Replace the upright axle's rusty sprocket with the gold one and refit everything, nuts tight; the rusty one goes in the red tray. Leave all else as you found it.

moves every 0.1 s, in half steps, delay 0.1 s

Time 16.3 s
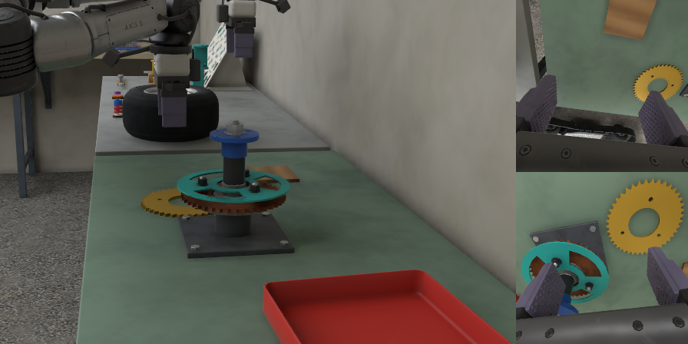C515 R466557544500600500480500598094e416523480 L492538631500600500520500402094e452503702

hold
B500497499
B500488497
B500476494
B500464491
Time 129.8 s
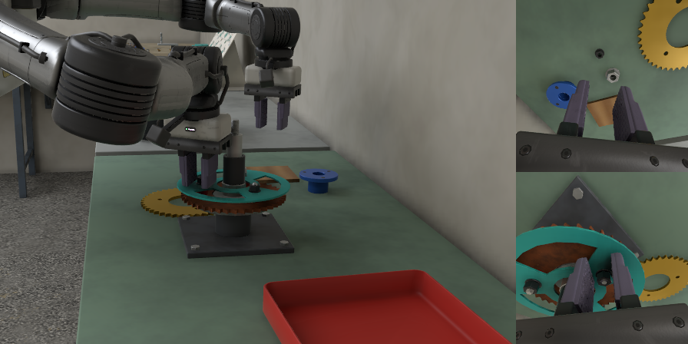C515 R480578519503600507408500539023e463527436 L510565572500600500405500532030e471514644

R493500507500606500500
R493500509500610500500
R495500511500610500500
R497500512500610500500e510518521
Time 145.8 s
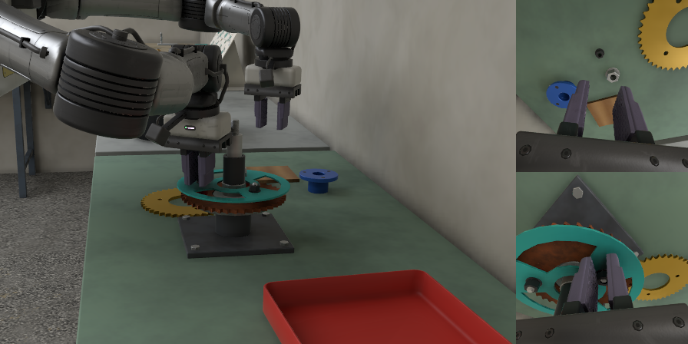C515 R480577519502600507405500532014e463526436 L510565572500600500405500532030e471514644

R500500500
hold
R500500500500506500500
R496500502500546500500
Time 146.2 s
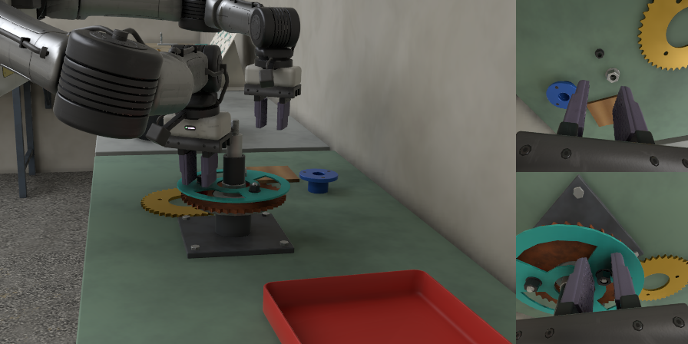C515 R480577519503600507406500534023e463526436 L510565572500600500405500532030e471514644

R492500505500588500500
R491500507500606500500
R493500509500610500500e508516515
R495500511500610500500
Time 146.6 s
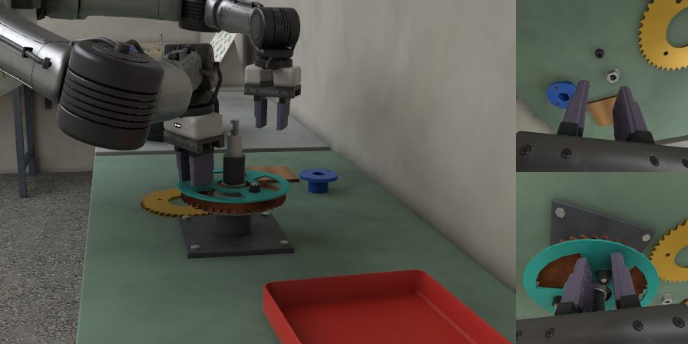C515 R479577521507600503454500589023e464530438 L510565572500600500405500532030e471514644

R497500510500610500500
R501500510500610500500
R501502512502610500500
R503500512502610500500e506520521
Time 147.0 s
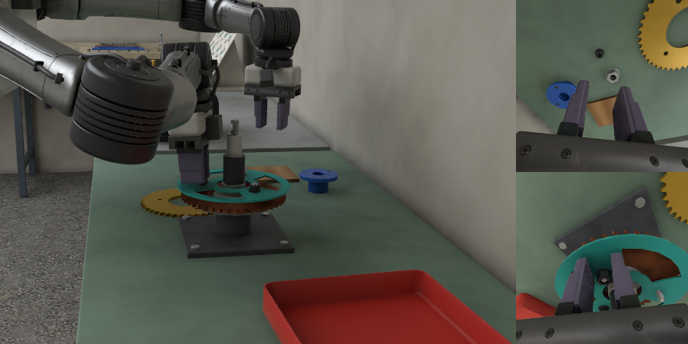C515 R479577523507600497535500594023e465535443 L510565572500600500405500532030e471514644

R505500510500602500484e508512519
R504500504500564500500e503510512
R502500502500522500500
hold
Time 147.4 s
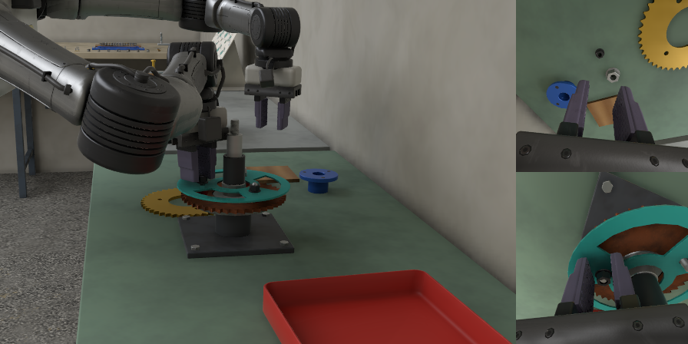C515 R479577524505600494575500566015e466538446 L510565572500600500405500532030e471514644

hold
hold
R500500498500492500500
R498500496500454500500
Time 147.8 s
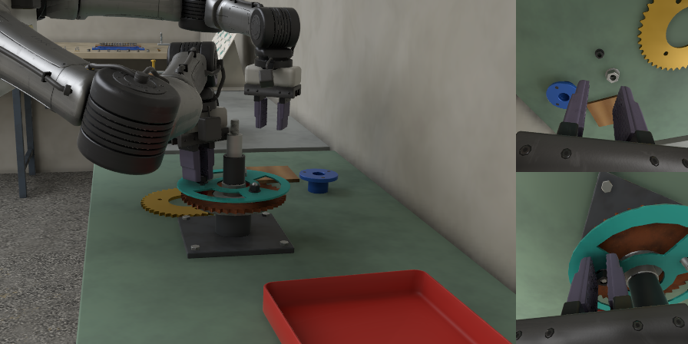C515 R479577524505600495574500568014e466537446 L510565572500600500405500532030e471514644

R495500492500412500500
R497500490500394500500
R499500488500390500500
R501500488500390500500e492474477
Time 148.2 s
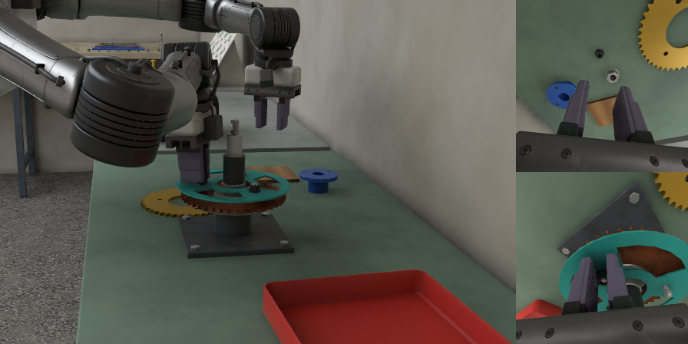C515 R478577522507600499509500600014e465534442 L509565572500600500405500532030e471514644

R503500488500390500500e494470479
R505500489500390500500e494474481
R507500491500390500500e494478484
R509500493500390500500
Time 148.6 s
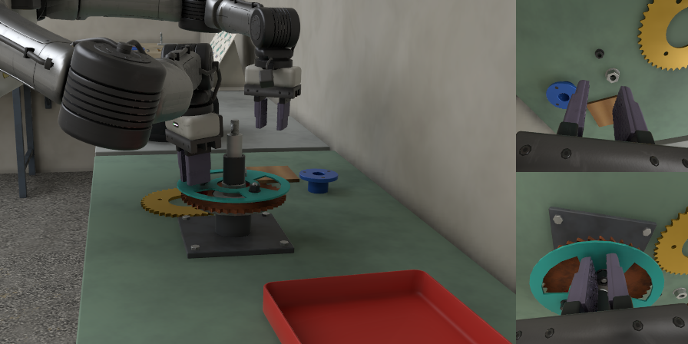C515 R479577520505600505432500573014e463528437 L510565572500600500405500532030e471514644

R510500495500398498500
R506500497500438498500
R502500500500478500500
hold
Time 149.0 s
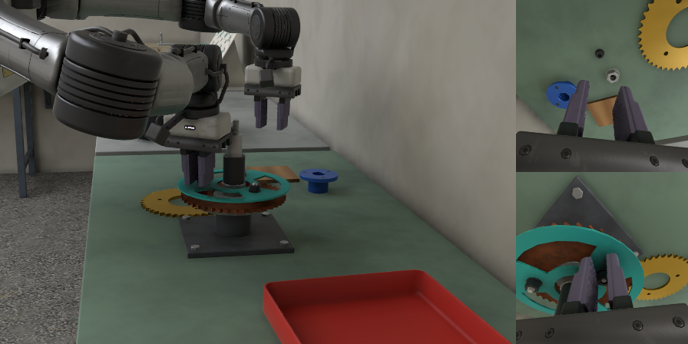C515 R480577519502600507405500532014e463526436 L510565572500600500405500532030e471514644

R500500500
R500500500500502500510
R500500500500500500509
hold
hold
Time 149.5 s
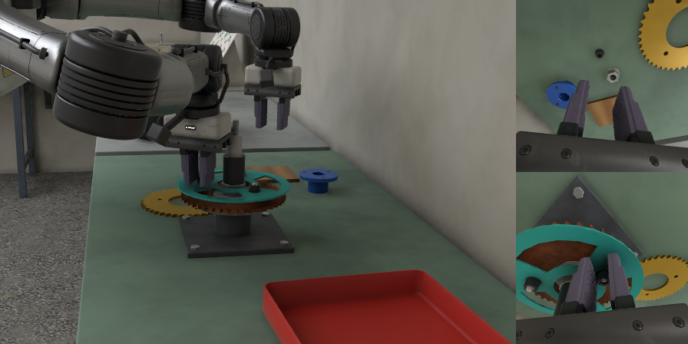C515 R480577519502600507405500532024e463526436 L510565572500600500405500532030e471514644

R500500500500508500500
R496500502500548500500
R492500505498588500500
R491502507500606500500e505514514
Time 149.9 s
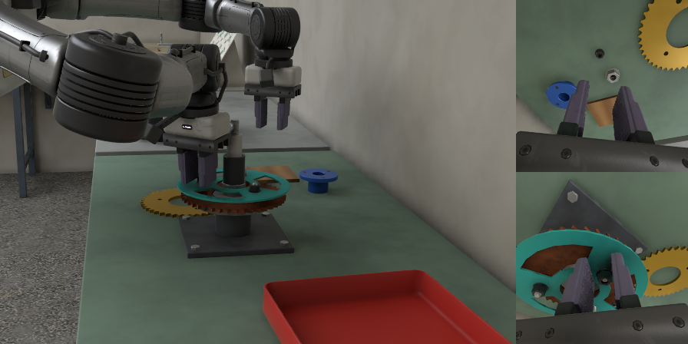C515 R479577519504600505422500562023e463528437 L510565572500600500405500532030e471514644

R493500509500610500500
R495500511500610500500
R497500512500610500500
R499500512500610500500
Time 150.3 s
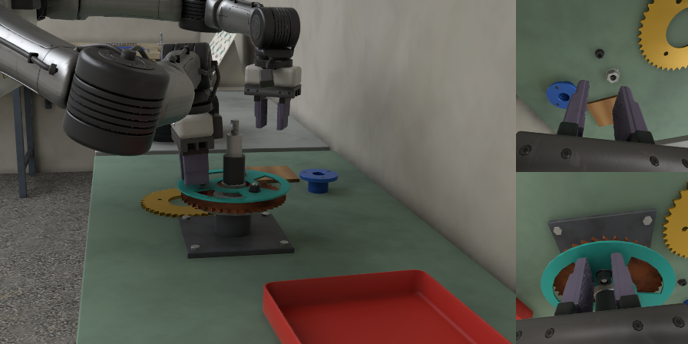C515 R478577522507600500494500600023e465532441 L510565572500600500405500532030e471514644

R503500510500610500500e508518523
R505500510500610500500e508516523
R505500510500602500484e506520519
R503500506500564500500
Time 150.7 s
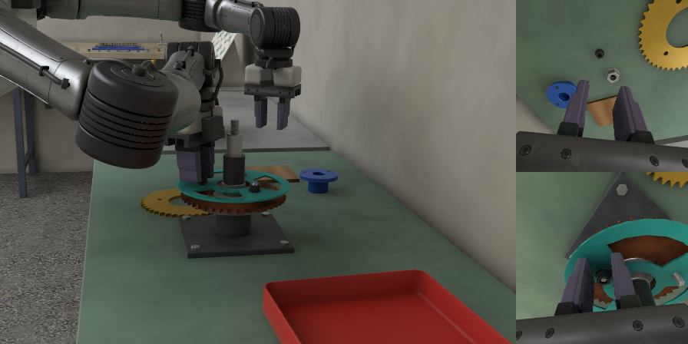C515 R479577524505600495568501573023e466537446 L510565572500600500405500532030e471514644

hold
hold
hold
hold
R502500498500492500500
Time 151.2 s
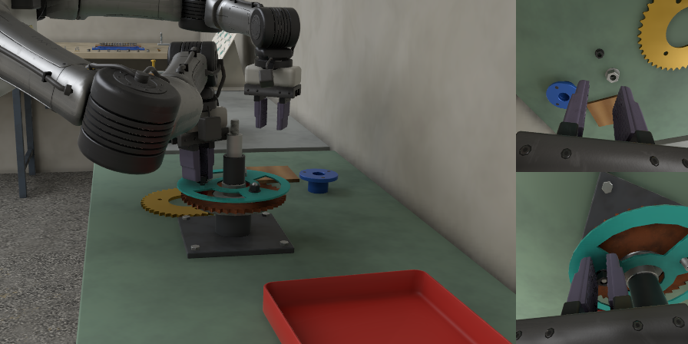C515 R479577524504600494575501566014e467538446 L510565572500600500405500532030e471514644

R499500494500454500500
R497500490500412500500
R497500488500394500500
R499500488500390500500e493472475
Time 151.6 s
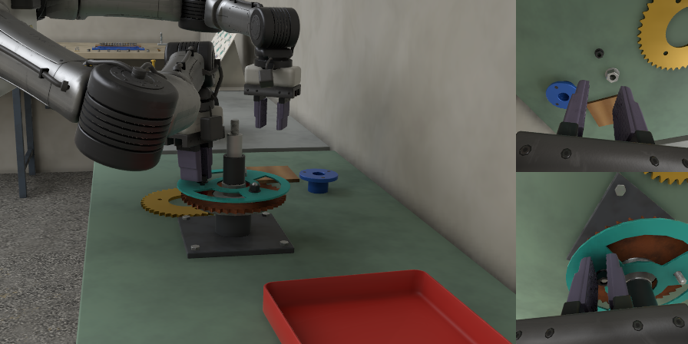C515 R478577523506600497539500592014e465535443 L509565572500600500405500532030e471514644

R503500488500390500500e493470475
R505500487500388500500e492474477
R507500489500390500500e492478479
R509500491500390500500e492482481
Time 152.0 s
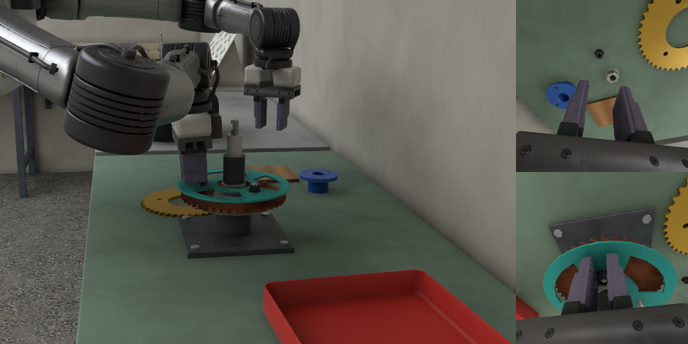C515 R478577521506600503458500591014e464529438 L509565572500600500405500532030e471514644

R509500493500388498500e495482486
R512500495500396498510e497482488
R508500497500436500509e500490496
Re500496496
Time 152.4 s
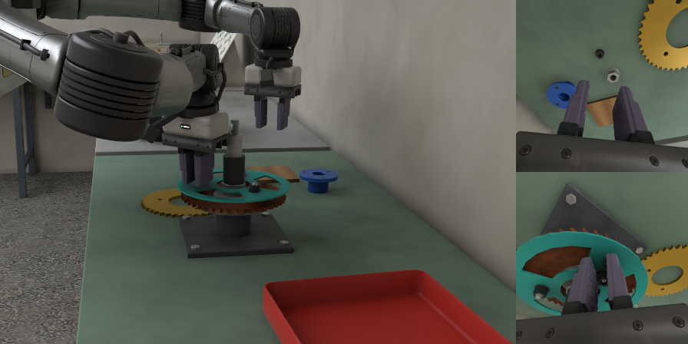C515 R480577519502600507407500536014e463526436 L510565572500600500405500532030e471514644

hold
hold
R500500500500500500500
R498500502500506500500
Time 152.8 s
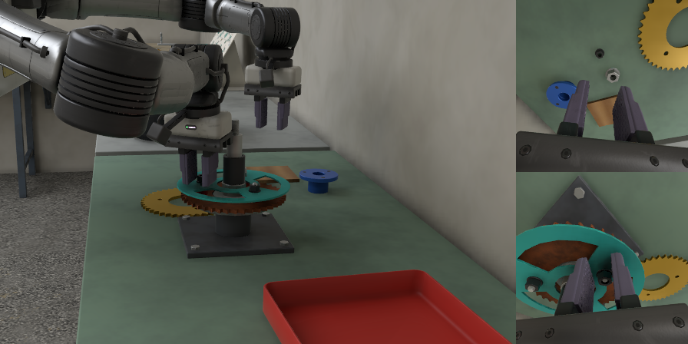C515 R480577519502600507405500533023e463526436 L510565572500600500405500532030e471514644

R496500502500538500500
R492500505500572500500
R492502505500588500500
R495502507500592500500e505512510
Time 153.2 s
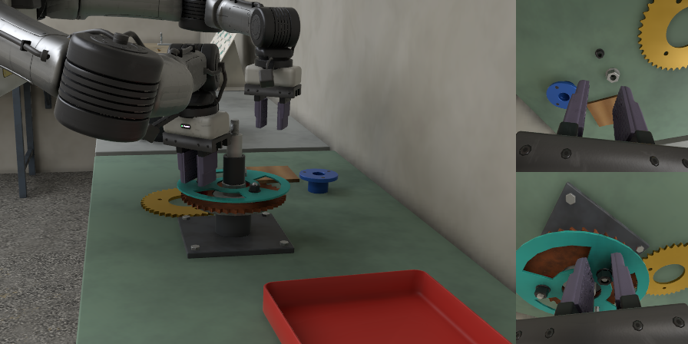C515 R479577520504600505423500564023e463528437 L510565572500600500405500532030e471514644

R495500509500592500500
R497498508500586500484
R496500504500552500500
R498500500500518500500
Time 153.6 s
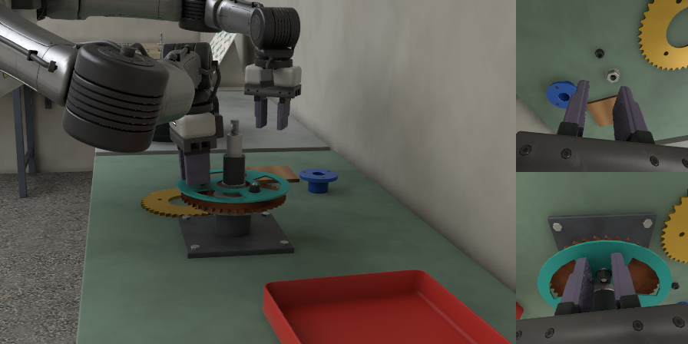C515 R479577521507600501478500597023e464531440 L510565572500600500405500532030e471514644

R500500500
hold
hold
R502500500500494500500
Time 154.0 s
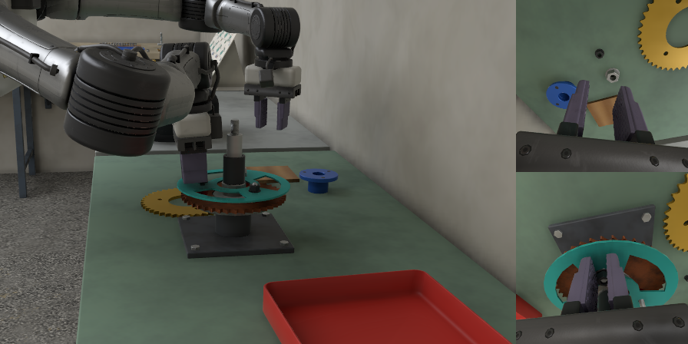C515 R478577521507600501481500598014e465531440 L509565572500600500405500532030e471514644

R502500496500460500500
R503498494500426500500
R505496491500412500500
R507496493500410500500e497476486
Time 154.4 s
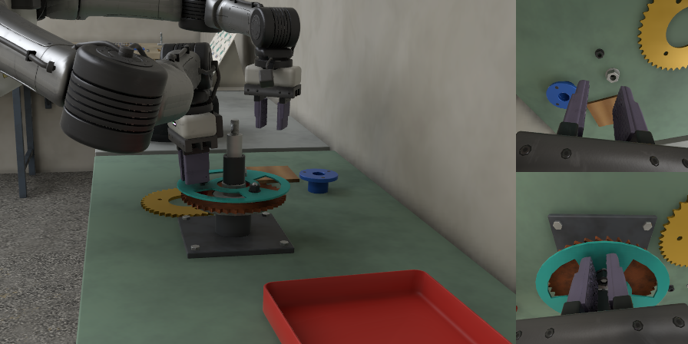C515 R479577520506600504446500584014e463529438 L510565572500600500405500532030e471514644

R507494493500408500500e499474490
R508494495500414500500
R506500497500448500500
R502500500
